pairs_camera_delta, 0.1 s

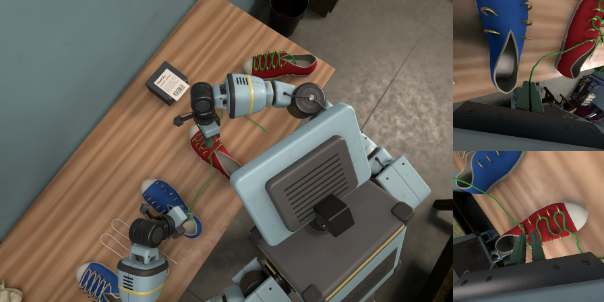R -63 -30 1070, 4 60 80, -45 -70 56, 12. L -125 216 1011, 42 -1 91, 65 -69 -30, 2. Base. Camera 1175, 1 -19 -98

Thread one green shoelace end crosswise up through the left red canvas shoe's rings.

R: position x=+5 y=-13 z=+15 rotation rx=-4.7 ry=-5.6 rz=+0.4 | L: position x=+0 y=+0 z=+0 grip=-1 | base forward=+0 left=+0 turn_left=+0.0
